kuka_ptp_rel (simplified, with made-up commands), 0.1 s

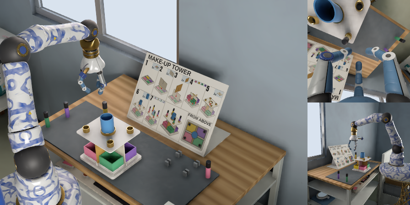R joints -50 30 -60 92 26 73 -84, 519 59 1065, 1 0 -100, 34 94 0, 39, tips 0 -28 147, 24 14 147, -24 14 146. Torso joints 530. Base. Camera -797 -888 2119, 72 38 -58, 45 -89 -3

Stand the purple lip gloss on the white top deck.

PTP_REL {A1 -0.67, A2 2.91, A3 0.62, A4 -2.03, A5 2.16, A6 0.02, A7 1.57}
GRIP(39.8)
